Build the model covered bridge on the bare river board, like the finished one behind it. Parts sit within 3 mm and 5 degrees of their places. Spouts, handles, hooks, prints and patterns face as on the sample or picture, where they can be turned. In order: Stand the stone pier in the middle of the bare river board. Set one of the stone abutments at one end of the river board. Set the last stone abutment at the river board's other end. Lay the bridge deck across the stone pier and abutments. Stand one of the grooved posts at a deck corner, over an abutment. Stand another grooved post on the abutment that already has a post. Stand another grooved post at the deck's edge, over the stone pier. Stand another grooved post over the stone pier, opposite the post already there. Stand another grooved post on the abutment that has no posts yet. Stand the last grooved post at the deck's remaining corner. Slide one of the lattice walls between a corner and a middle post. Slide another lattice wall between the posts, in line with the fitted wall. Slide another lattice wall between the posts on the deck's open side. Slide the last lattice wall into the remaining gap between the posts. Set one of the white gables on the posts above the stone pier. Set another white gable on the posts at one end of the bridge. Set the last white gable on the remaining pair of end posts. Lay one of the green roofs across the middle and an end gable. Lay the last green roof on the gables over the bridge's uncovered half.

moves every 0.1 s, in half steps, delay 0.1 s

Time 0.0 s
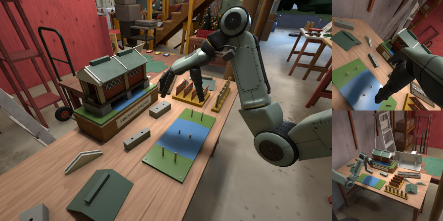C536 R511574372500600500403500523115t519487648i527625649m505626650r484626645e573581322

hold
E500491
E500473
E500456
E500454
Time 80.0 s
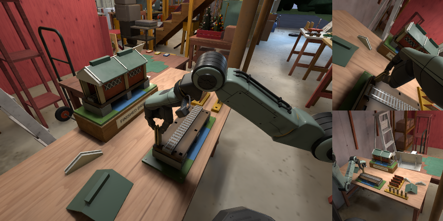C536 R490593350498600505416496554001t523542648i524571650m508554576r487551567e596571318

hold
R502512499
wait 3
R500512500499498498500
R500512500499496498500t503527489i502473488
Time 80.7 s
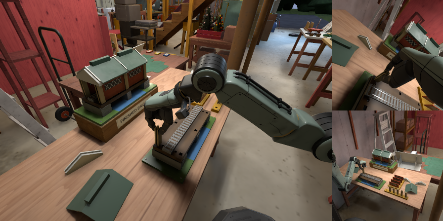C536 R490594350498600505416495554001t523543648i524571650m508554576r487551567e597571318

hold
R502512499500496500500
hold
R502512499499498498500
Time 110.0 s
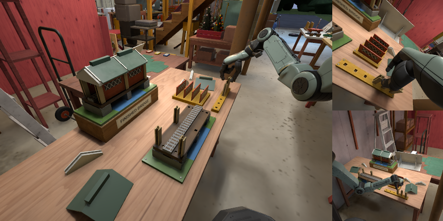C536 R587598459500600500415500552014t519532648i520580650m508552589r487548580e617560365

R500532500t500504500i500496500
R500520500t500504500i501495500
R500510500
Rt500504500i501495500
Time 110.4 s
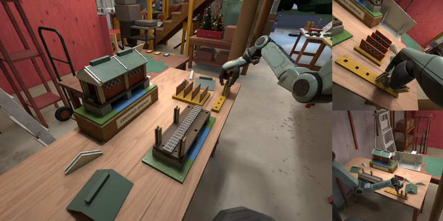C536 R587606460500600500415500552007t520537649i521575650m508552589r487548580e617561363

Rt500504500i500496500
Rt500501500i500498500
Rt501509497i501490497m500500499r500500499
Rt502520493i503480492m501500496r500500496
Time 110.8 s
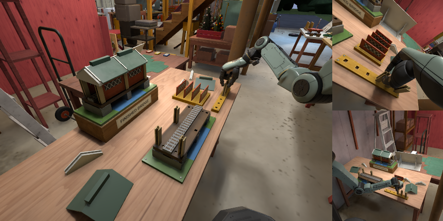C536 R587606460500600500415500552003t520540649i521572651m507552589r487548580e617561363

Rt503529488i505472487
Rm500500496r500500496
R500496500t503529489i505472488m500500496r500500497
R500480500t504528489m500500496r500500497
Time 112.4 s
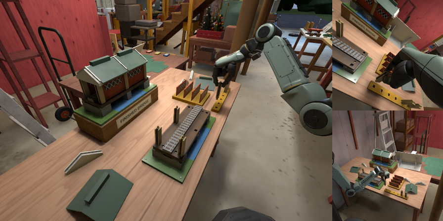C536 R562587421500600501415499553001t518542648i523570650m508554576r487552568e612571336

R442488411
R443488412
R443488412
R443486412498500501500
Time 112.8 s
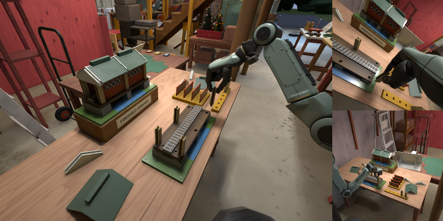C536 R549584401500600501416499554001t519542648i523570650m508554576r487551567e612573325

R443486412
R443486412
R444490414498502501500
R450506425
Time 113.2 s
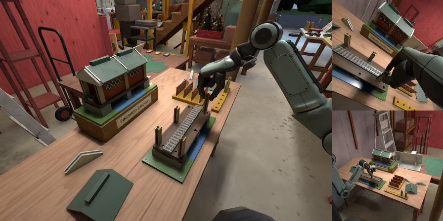C536 R536581382500600501416500554001t519542648i523570650m508554576r487551567e613573319

R460524440t508529489i504473488
R478534464
R493534488
R500522500
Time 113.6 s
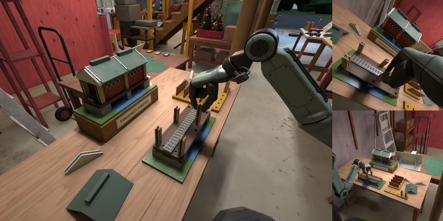C536 R528585368500600501417500555001t521541648i521570650m508554576r487551567e616574315

R501506502t503529488
hold
hold
hold
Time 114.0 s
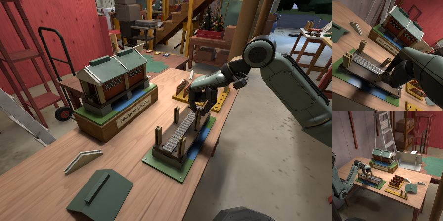C536 R527588368500600500417500555001t522541648i521570650m508554576r487551567e617574314

R500500500501498502500
R500500500501494502500
R500502500500494500500
R501502502500494500500
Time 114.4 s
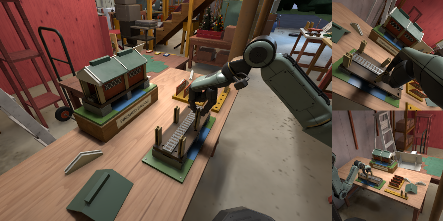C536 R527588368499600501415499553001t522542648i521570650m508554576r487551567e618574314

R500502500500494500500
R500500500500494500500
R501500502502494499500
R501502502502496499500
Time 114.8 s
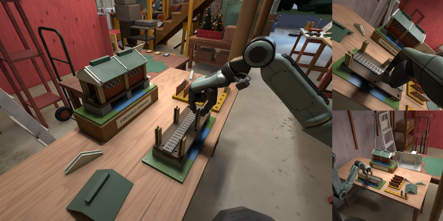C536 R527588368499600501413499549001t522542648i521570650m508554576r487551567e618574314

R500502500500496500500t502528489
R500502500500494500500
R500500500500494500500
R500502500500494500500
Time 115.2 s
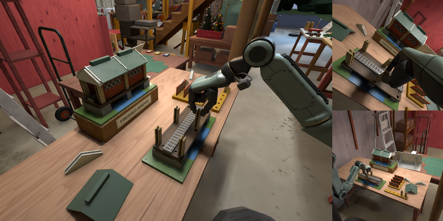C536 R528589368500600502411499546001t521542648i521570650m508554576r487551567e618574314

R500504500
R502508499500498500500
R502512499500498500500
R500512500
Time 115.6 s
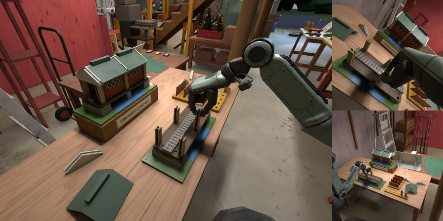C536 R528590368500600502410499543001t521542648i521570650m508554576r487551567e618574314

R500508500
hold
hold
Rt501528489
hold
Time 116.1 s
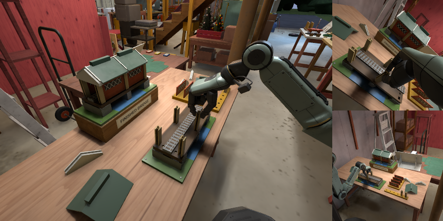C536 R528591368500600502409499542001t521542648i521570650m508554576r487551567e619574314

hold
R500510500
R500518500
R502522499
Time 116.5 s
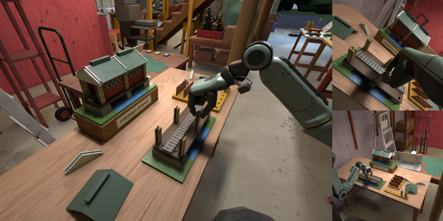C536 R527591368499600502409499542001t520542648i521570650m508554576r487551567e619574313

R503524501
R501520502
hold
R500512500
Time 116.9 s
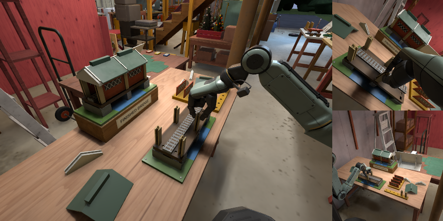C536 R528594368499600502409498542001t520542648i521570650m508554576r487551567e620574313

hold
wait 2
R500512500500502500500
R500512500500504500500
hold
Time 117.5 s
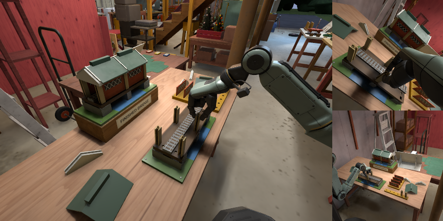C536 R528594368499600502410498543001t520542648i521570650m508554576r487551567e620574312

R501512502499502498500
R501512502499502498500
R500512500499504498500
hold
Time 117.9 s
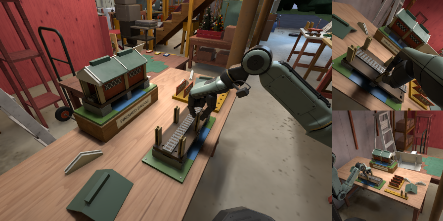C536 R528594368499600502411498545001t520542648i521570650m508554576r487551567e620574312

R500512500499502498500
R500512500501502497500
R501512502501504497500
hold
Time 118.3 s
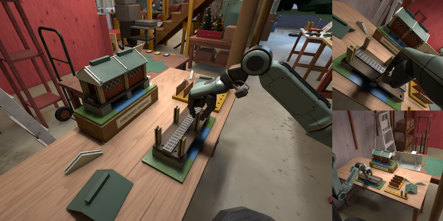C536 R528594368499600502412498547001t520542648i521570650m508554576r487551567e620574312

R501512502500502500500
R501514502500504500500
hold
R501514502499502498500
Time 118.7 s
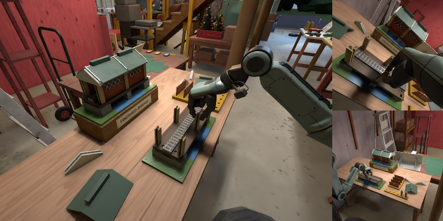C536 R528594368499600502413498549001t519542648i521570650m508554576r487551567e621574312

R500514500499502498500
R500514500499504498500
hold
R501514502499502498500
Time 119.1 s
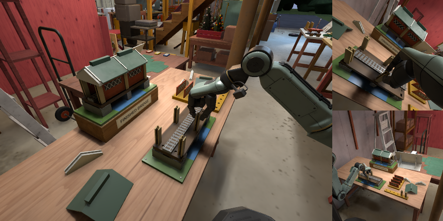C536 R527594368499600502414498551001t519542648i521570650m508554576r487551567e621574312

hold
hold
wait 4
R500514500499502498500
R500514500499504498500
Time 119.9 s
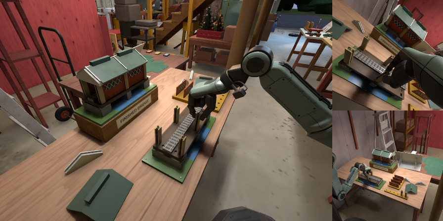C536 R528594368499600502415498552001t519542648i521570650m508554576r487551567e621574312

hold
R502514499499502498500
R502514499499504498500
hold
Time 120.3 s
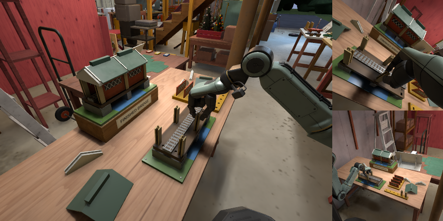C536 R528594368499600502416498554001t518542648i521570650m508554576r487551567e621574312

R500514500499502498500
R500514500499504498500
hold
R502514499499502498500
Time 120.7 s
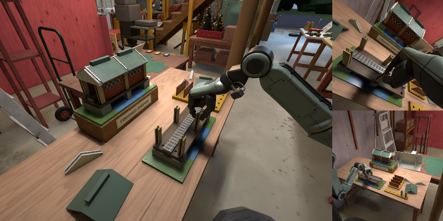C536 R527594368499600502417498556001t518542648i521570650m508554576r487551567e621574312

R502514499499502498500
hold
Rt506528489
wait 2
R500508500t503514496i503485495
R500502500t499500500i500499500
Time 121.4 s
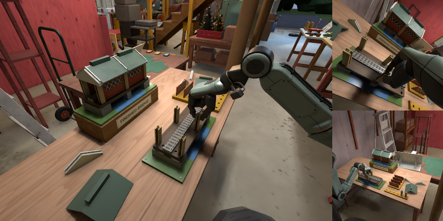C536 R528594368499600502418498557001t518542648i521570650m508554576r487551567e621574312

R500502500t500499500i500501500
R502500499
Rt500500499i499501499
Ri500501500
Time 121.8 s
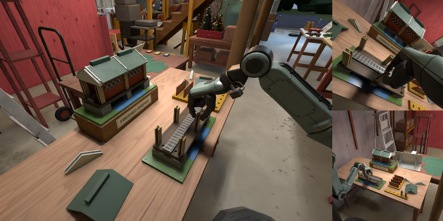C536 R528594368500600501418499557004t517540648i521572650m508554576r487551567e621574312

Rt500496500i499504500m500500501r500500501
Rt501492500i499508500m500501504r500498506
Rt502493501i499507500m500499505
Rt502496501i500504500m500499509r500499506
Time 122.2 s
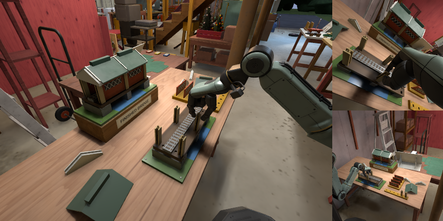C536 R528594368500600501418499557009t518536648i521576650m508554577r487551569e621574312

R500496500m500499505r500499507
R500480500i500499500m500501505r500499506
R501462502m500500503
R504438507r500500502
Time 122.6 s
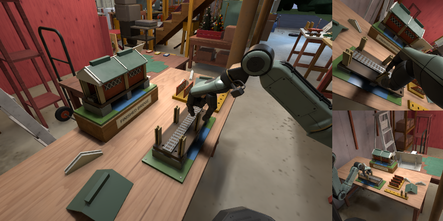C536 R528592368500600501418499557015t519532649i521580650m508553585r487549578e620574313

R510424518m500500502
R527446547m500500502
R546478573
R555496584500498500500
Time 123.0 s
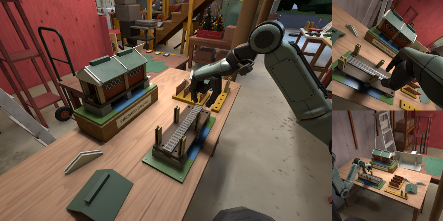C536 R531578373499600502418499557015t519532649i520580650m508553588r487549580e613573318

R556504586
R556506586
R554506587501498497500
R554506587
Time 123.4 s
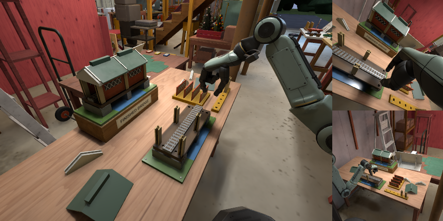C536 R543579392499600501417499556015t519532649i520580650m508553589r487549580e612573323

R554506587
R555506584500500500500
R555506584500498500500
R555506584
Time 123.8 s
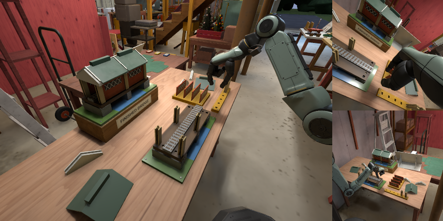C536 R555580412499600501416499555015t519532649i520580650m508553589r487549580e611571333

R553506585
R554506587
R556506586502498499500
R555506584
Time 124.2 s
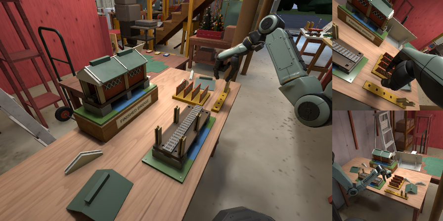C536 R568581431499600500416499554015t519532649i520580650m508553589r487549580e612568346

R553504585500498500500
R554504587
R556506586
R555506584502500499500
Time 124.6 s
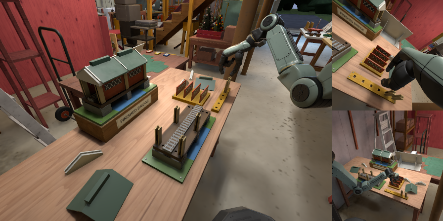C536 R580583450499600500415499552015t519532649i520580650m508553589r487549580e615562361

R550508580502498499500
R541526564
R529546546
R514548522
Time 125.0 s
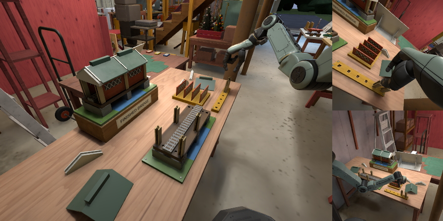C536 R591586467499600499414500551015t519532649i520580650m508553589r487549580e619553374

R503536505
R496520497
R496506497
hold
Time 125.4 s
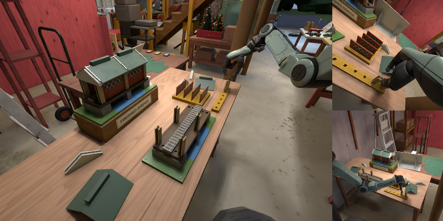C536 R593594470499600500414500551015t519532649i520580650m508553589r487549580e620553375

R500500500
hold
hold
R500518500499500498500
R500536500t500503500i500498500
